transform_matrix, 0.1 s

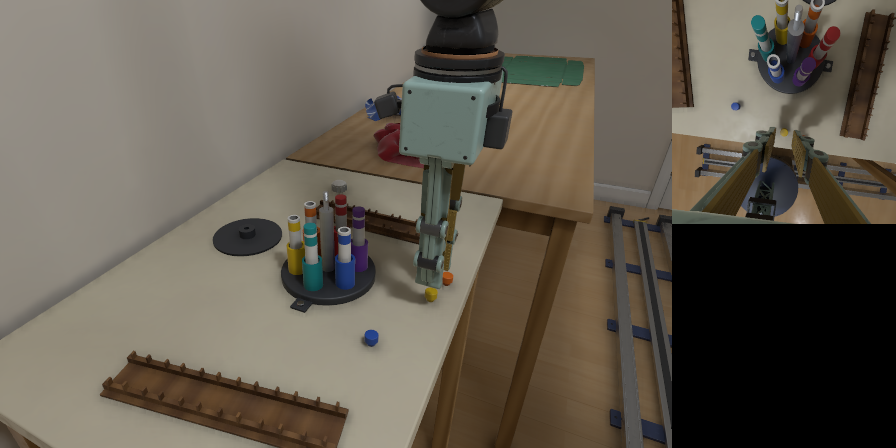R 603 -53 68, 0 0 -100, 0 -100 0, 33. Camera 497 432 407, 40 -77 -50, -89 -45 -2
matrix: 1.000 0.001 0.000 0.603 0.001 -1.000 0.001 -0.053 0.000 -0.001 -1.000 0.068; gripper: 0.033

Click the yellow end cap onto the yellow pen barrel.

matrix: 1.000 0.001 -0.001 0.603 0.001 -1.000 0.001 -0.053 -0.001 -0.001 -1.000 0.063
